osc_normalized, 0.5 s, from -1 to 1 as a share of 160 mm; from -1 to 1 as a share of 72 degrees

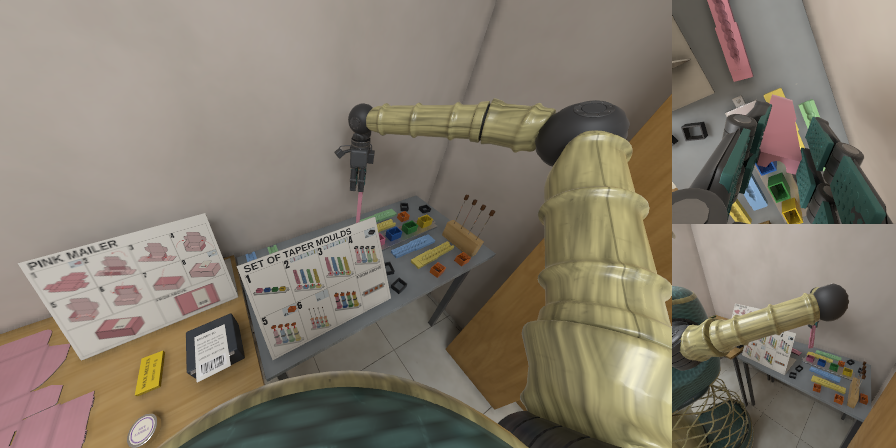R 842 -200 270, 2 -1 -100, 94 -35 3, 34. Base. Camera 133 -13 722, 73 -11 -67, -15 -99 0

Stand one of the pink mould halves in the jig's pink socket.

[-0.265, -0.330, 0.035, 0.008, 0.012, -0.550, 0.46, 0.000, 0.000, 0.000]
